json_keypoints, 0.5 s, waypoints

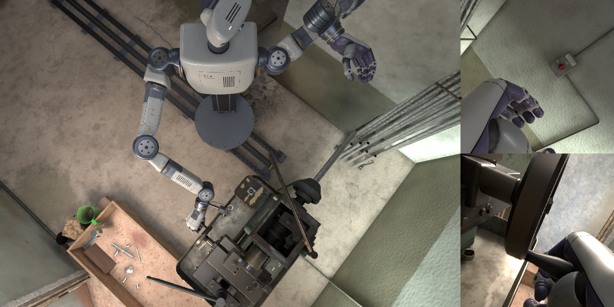R 743 -116 96, 48 4 -88, 71 -61 35, 0, tips 11 25 123, 19 30 91, 6 33 87, -9 30 82, -19 32 77. L 256 429 661, 99 6 -14, 8 -99 15, 41, tips 15 -19 124, 21 -75 125, 4 -76 125, -12 -76 122, -27 -78 109. Camera 616 36 1408, -18 0 -98, 2 100 0
{"right": {"points": [685.8, -121.1, 201.4, 735.8, -110.1, 92.4, 749.9, -122.3, 99.5], "thumb": [11.1, 24.5, 123.0], "index": [19.3, 29.9, 91.4], "middle": [5.8, 33.5, 86.7], "ring": [-8.6, 30.1, 81.9], "little": [-19.1, 32.2, 76.8]}, "left": {"points": [137.7, 422.1, 677.8, 258.8, 398.9, 666.0, 254.0, 459.4, 656.9], "thumb": [15.3, -18.8, 124.1], "index": [21.0, -74.9, 125.3], "middle": [4.1, -75.6, 125.1], "ring": [-12.4, -76.3, 121.7], "little": [-27.3, -78.4, 109.0]}}

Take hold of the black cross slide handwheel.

{"right": {"points": [732.8, -165.3, 282.6, 782.2, -153.6, 173.4, 796.2, -166.1, 180.2], "thumb": [12.0, 29.0, 122.3], "index": [19.6, 30.9, 92.3], "middle": [5.8, 33.3, 86.3], "ring": [-8.8, 30.2, 82.0], "little": [-17.6, 32.3, 76.5]}, "left": {"points": [160.2, 413.2, 681.5, 275.3, 371.7, 661.8, 282.1, 432.5, 670.4], "thumb": [15.4, -18.5, 124.2], "index": [21.0, -75.5, 125.4], "middle": [4.1, -75.8, 125.2], "ring": [-12.5, -76.1, 121.6], "little": [-27.2, -78.5, 109.0]}}
